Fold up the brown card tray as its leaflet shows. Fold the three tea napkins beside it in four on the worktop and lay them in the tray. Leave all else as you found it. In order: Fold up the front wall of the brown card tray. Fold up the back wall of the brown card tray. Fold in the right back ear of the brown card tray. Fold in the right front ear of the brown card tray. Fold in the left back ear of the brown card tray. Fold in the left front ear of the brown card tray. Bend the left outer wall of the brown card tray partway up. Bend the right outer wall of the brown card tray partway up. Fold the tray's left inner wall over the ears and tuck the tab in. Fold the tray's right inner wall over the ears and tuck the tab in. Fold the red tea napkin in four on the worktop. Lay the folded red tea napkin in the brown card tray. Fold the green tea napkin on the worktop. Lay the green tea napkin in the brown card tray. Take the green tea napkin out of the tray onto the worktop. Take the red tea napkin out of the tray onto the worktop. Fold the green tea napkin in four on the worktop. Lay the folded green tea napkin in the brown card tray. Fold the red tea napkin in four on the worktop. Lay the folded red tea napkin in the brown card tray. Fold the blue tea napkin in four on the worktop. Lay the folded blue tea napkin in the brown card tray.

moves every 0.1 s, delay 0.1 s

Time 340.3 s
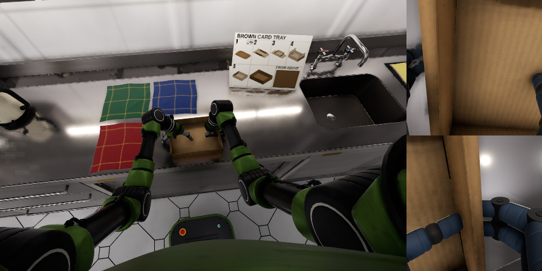C561 R522718371536593505592463512003t500482626i512502630m488502630e542654288 L465719364500600501599500514126t500575645i512426647m488426646e444653275

R501501500t500502499i500497498m500497498
R501503500500500499500t500499500i500501500m500501500
Rt500498500i500502500m500502500
Rt500497500i500503500m500503500
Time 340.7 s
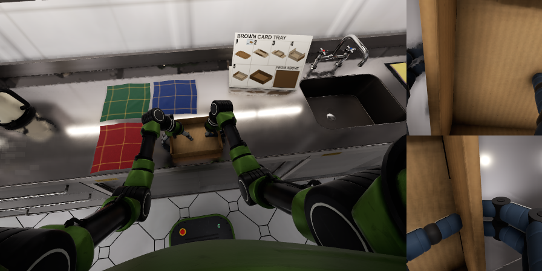C561 R522719371537593505592463512006t500480626i512504630m488503630e542654288 L465719364500600501599500514126t500575645i512426647m488426646e444653275

hold
Lt500496502
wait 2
R500499499
R499499499
hold
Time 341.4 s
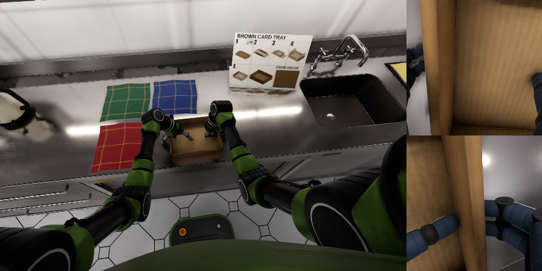C561 R523719371537593505592462512012t500477626i512506630m488506630e542654288 L465719364500600501599500514126t500575646i512426647m488426646e443653275

R498500499
Rt500500501i500507500m500507500
Rt500501502i500510500m500510500 Lt500497501
R499499500t500503502m500509500
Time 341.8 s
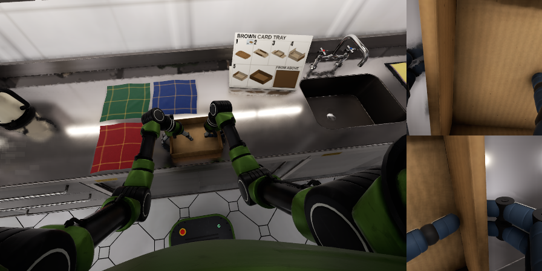C561 R522719371537593505592462512013t500477626i512508630m488507630e542654288 L465719364500600501599500514126t500575646i512426647m488426646e443653275

R500499500t500504502
Rt500504501
Rt500503501
hold
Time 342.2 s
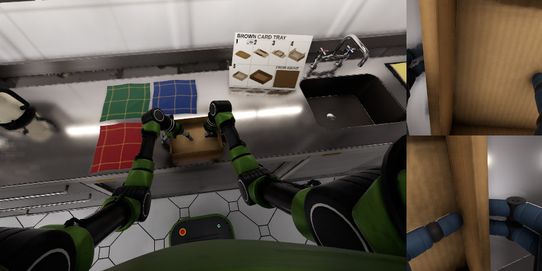C561 R522719371537593505592462512018t500481629i512516630m488516630e542654288 L465719364500600501599500514126t500575645i512426647m488426646e443653275

Rt500503500
hold
R500499499500500502500 Lt500496501
R499498499500501504500
R499495499499501507500
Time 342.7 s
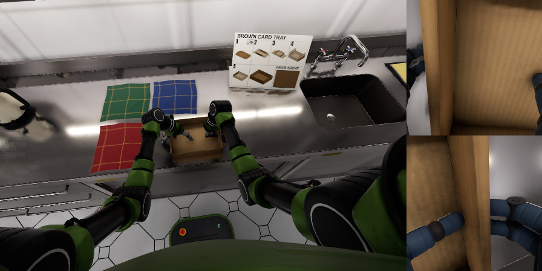C561 R522719371537593505592463512017t500482630i512516630m488516630e542654288 L465719364500600501599500514126t500575645i512426647m488426646e444653275

R500493499499500508500 Lt500496502
L500506497
hold
R500499499
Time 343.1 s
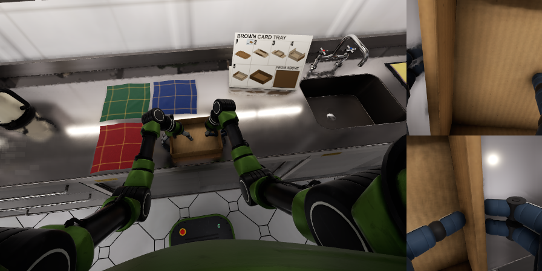C561 R521717371530595504595470512016t500483630i512516630m488516630e543654287 L465719364500600501599500514126t500575645i512426647m488426646e443653275

hold
hold
Lt500496502
hold
hold
R501500499
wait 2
R501497500499500503500t500500499 L501498497498500504500t500493501i500505500m500506500
R500493500499500507500 L501490497t500487500i500512500m500512500
R500488500499500511500 L500478498i500512500m500512500
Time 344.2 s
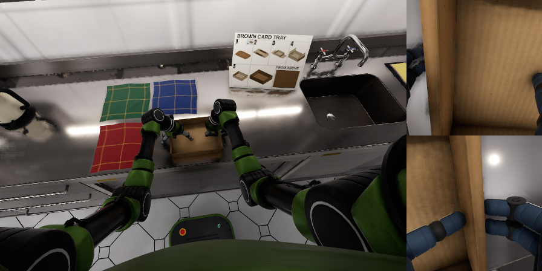C561 R521717371529596504595471512016t500483629i512516630m488516630e543654287 L464719363500600501599500514126t500575645i512427647m488428647e443653275

R501482499498500513500 L499468499t500488500i500511500m500511500
R501475498498500515500 L496459500t500489500i500511500m500511500
R501467499498500516500t500500501 L491456501t500488500i500511500m500512500
R500463499498500515500 L486458502t500488500i500511500m500511500
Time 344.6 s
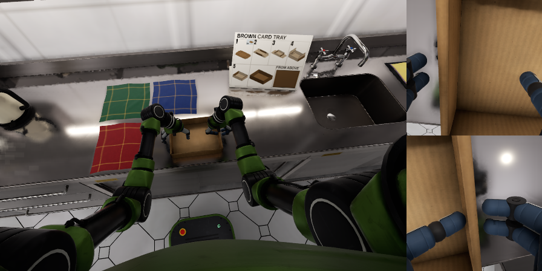C561 R521713370517599502598483513016t500483629i512516630m488516630e545654286 L464711363497600500599503514099t500559646i512443647m488443647e444653274

R500461499498500512500 L482464504501500500500t500488500i500511500m500512500
R499462499498500509500t500499500 L479471504502500500500t500488500i500511500m500512500
R498466499 L479478504503500501500t500488500i500511500m500512500
R498476499 L483486502t500489500i500512500m500510500
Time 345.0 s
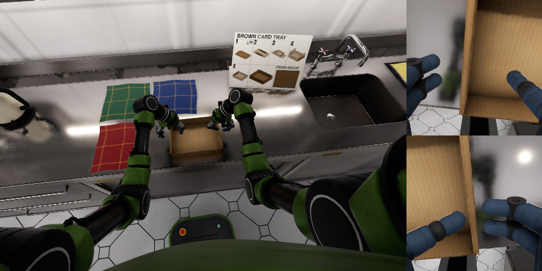C561 R520701370502600500599498513016t500483629i512516630m488516630e547654287 L459699364497600500599503514069t500544646i512456647m488458647e442653275

Lt500494499i500505499m500505499
Lt500498500i500503500m500503500
Lt500495499i500504499m500504499
R500499499 Lt500487497i500510498m500510498
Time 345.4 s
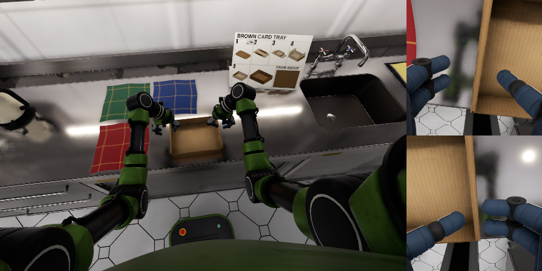C561 R520695370500600500599500513017t500482629i512516630m488516630e547654288 L455696365496600502599504514051t500534645i512466646m488467646e441653275

Lt500497500i500503500m500502500
L500499499t500504501i500498501m500497501
Li500496501
hold
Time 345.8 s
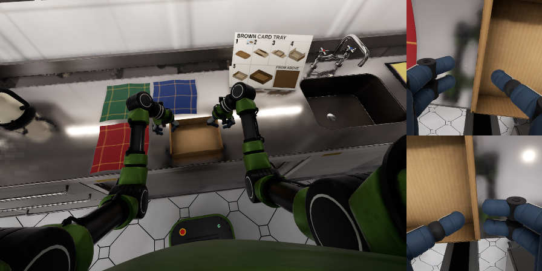C561 R520695370500600499599500513017t500482629i512516630m488516630e547654288 L455696365496600502599504514041t500529645i512470646m488471646e441653275

R500499498
hold
hold
R500499499
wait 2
Rt500498503i500503503m500503503
Rt500486512i500514511m500514511
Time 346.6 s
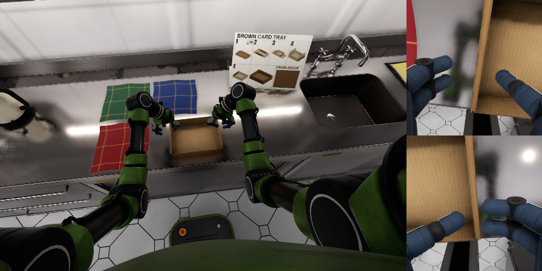C561 R520695370500600499599500513017t500482629i512516630m488516631e547654288 L455695365496600502599504514048t500533645i512468646m488468647e441653276

Rt500465518i500535518m500535518
Rt500453512i500544513m500544513
Rt500460504i500538505m500538505
hold
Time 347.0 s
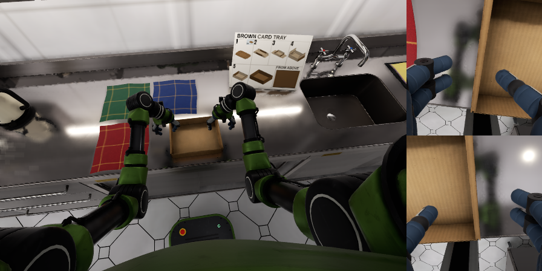C561 R520695370500600499599500513097t500442648i512555649m488555649e547654288 L455695365496600502599504514048t500533645i512468646m488468647e441653276

Rt500489498i500513498m500513498
Rt500496499
hold
R494500500t500509500i500492499m500493499 L497500500
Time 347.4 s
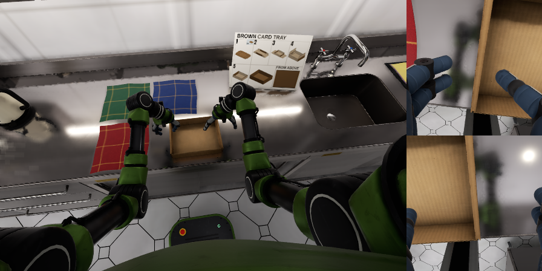C561 R520695370500600499599500513126t500425646i512573647m488573647e547654288 L455695365496600502599504514048t500533645i512468646m488468647e441653276

R485500503501500501500t500512500i500489499m500489499 L490500502500500499500
R474501507t500511499i500490499m500490499 L482500505
R464501510502500501500t500510499i500489499m500490499 L474501508
R455501513t500511500i500488500m500488500 L469501510501500498500
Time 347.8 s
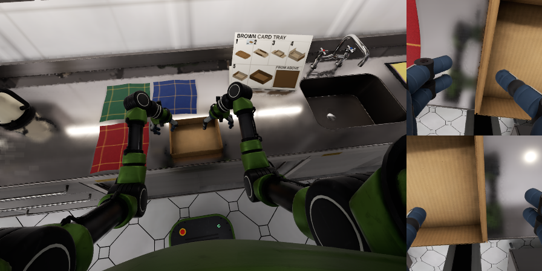C562 R516692366499600500599501512107t500437645i512561646m488561647e546650283 L452692361497600502599503513048t500533645i512468646m488468647e441649271

R449502515502499500500t500512500i500487500m500488500 L464502511
R447502515502499500500t500512500i500487500m500487500 L463502511501500498500
R448502515t500512500i500487500m500488500 L463501511
R452501513502500501500t500512500i500487500m500488500 L467501510
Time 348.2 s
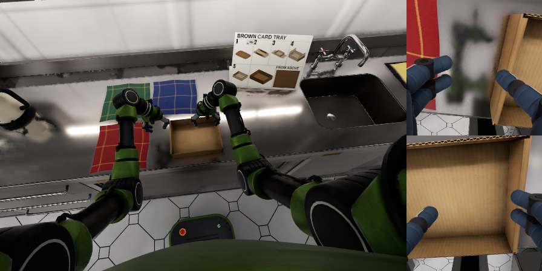C561 R500696377500600502599500514077t500452645i512545646m488546646e541651294 L441696370499600503599501514048t500533645i512468646m488468647e437651280

R459501511502500501500t500512500i500489500m500488500 L471501508501499499500
R469501508t500505500i500495500m500495500 L479500506
R482500504t500505500i500496500m500495500 L488500503
Rt500504500 L495499501500500500500
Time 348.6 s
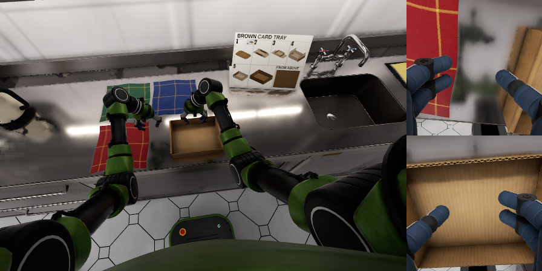C561 R488697380499600503599500514055t500463645i512534646m488535647e536647299 L433697372500600504599500515048t500533645i512468646m488468647e433649283

Rt500513498i500490499m500490499
R500499499t500504500i500497500m500497500
Rt500498500i500501500m500501500
Rt500495501
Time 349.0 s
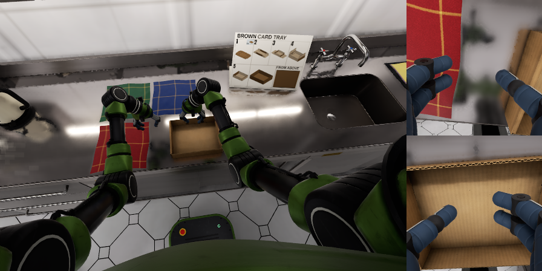C561 R486697381499600503599500514041t500471645i512529646m488529646e535647300 L432697373500600503599500514048t500533645i512468646m488468647e433648284

Rm500502500 L500499499
hold
B502506500
B504516500
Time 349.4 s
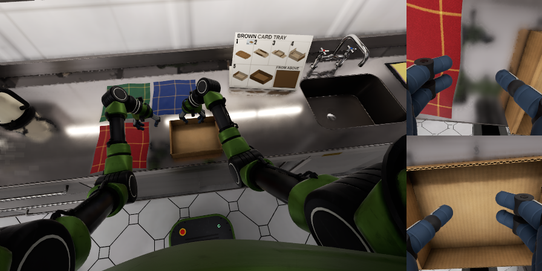C561 R486697381499600503599501514047t500467646i512531646m488532646e535647300 L432697373500600503599500514048t500533645i512468646m488468647e433648284

B507529500
B510539500
B513549500
B515557500
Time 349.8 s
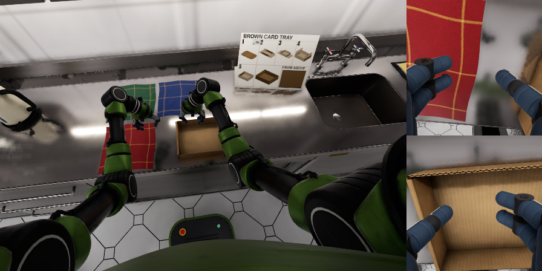C561 R484692380498600504599501515048t500467646i512531646m488532646e535642300 L430692372499600503599500515048t500533645i512468646m488468647e433644283

B516562500
B517564500
B517563500
B516561500
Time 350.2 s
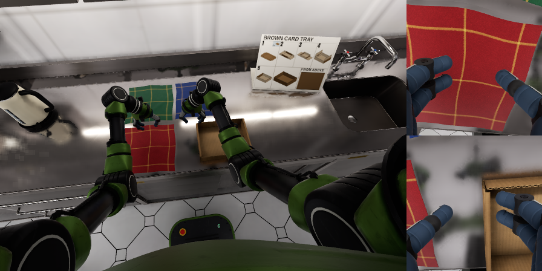C561 R484688381499600503599500514048t500467646i512531646m488532646e537638300 L430688373500600503599500515048t500533645i512468646m488468647e435639284

B514557500
B513550500
B511541500
B508531500
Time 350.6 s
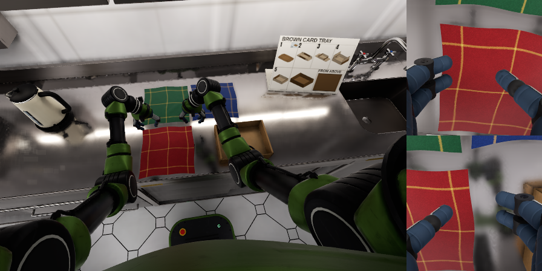C561 R490692378499600503599500515048t500467646i512531646m488532646e540642298 L436692370500600503599499516048t500533645i512468646m488468647e438643280

B505520500
hold
hold
hold
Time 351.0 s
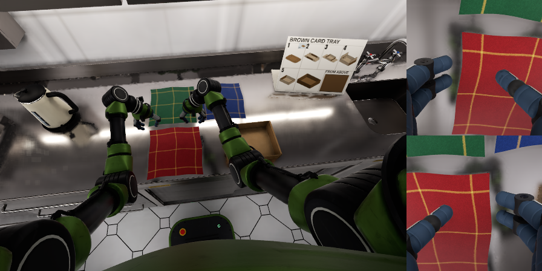C561 R492693379499600503599500514048t500467646i512531646m488532646e542643298 L438693371500600503599499515048t500533645i512468646m488468647e440644282

hold
hold
hold
hold
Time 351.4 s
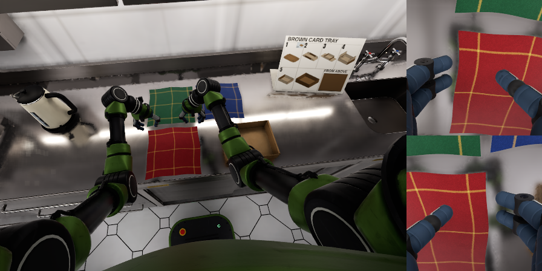C561 R483694380499600503599501514048t500467646i512531646m488532646e532644300 L429694373500600503599500515048t500533645i512468646m488468647e430645284

hold
hold
hold
R499504499500501500500 L503504501499501500500
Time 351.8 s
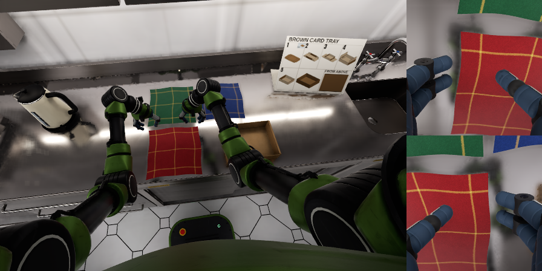C561 R489691376499600503599500513048t500467646i512531646m488532646e538641295 L435691368500600503599500514048t500533645i512468646m488468647e435642279

R496511500499502499500 L504510504499502500500
R493518501498502498500 L505517507498503501500
R493523501498502498500 L506523507498503501500
R494527501498502499500 L507527507498503501500
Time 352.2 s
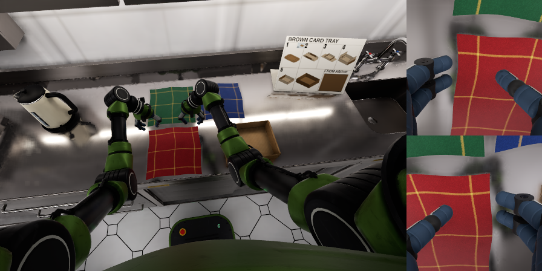C561 R488698380500600502599499512048t500467646i512531646m488532646e537644300 L436698374499600502599500513048t500533645i512468646m488468647e436645285

R495529500499502499500 L506529505499503501500
R497530499 L505529503499502501500
R498529499 L503528501
R499525499500501500500 L502525500500500501500
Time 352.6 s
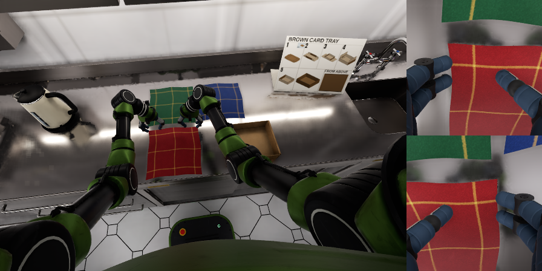C561 R486704376502600501600498510048t500467646i512531646m488532646e535639297 L437704372499600500600501509048t500533645i512468646m488468647e436639284

R500521499 L501522499500500501500
R500516499 L501517499
R501512499 L500512499
R501508499 L500508499
